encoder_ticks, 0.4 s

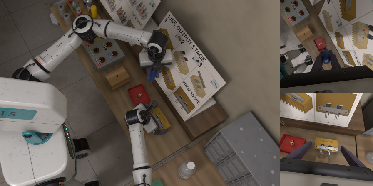R joints 71 14 -82 95 -137 83 68, 546 26 53, 51 11 -85, 21 -98 0, 128. L joints 108 25 -92 67 -77 102 124, 554 169 244, 0 0 -100, 99 -16 0, 27. Torso joints 304. Base. Camera 258 -380 1415, 17 38 -91, 95 -32 4
2860,2202,1115,3133,488,2989,2822,128,3277,2331,1004,2808,1167,3204,3457,27,304,0,0,2048

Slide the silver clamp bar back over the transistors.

2804,2238,1047,3229,288,2960,2938,128,3271,2289,1006,2799,1170,3195,3490,0,304,0,0,2048
